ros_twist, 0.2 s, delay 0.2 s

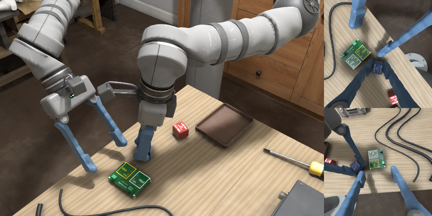R 699 -70 845, 20 57 -80, 95 -32 0, 73. L 647 -7 829, 6 -18 -98, -95 -31 0, 26. Camera 1064 187 1361, -70 -25 -67, -33 94 0

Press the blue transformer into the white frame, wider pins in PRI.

right_twist: {linear: {x: 0.000, y: 0.000, z: 0.000}, angular: {x: 0.00, y: 0.00, z: 0.00}}
right_gripper: {position: 0.073}
left_twist: {linear: {x: -0.001, y: 0.002, z: 0.032}, angular: {x: 0.00, y: 0.00, z: 0.00}}
left_gripper: {position: 0.000}
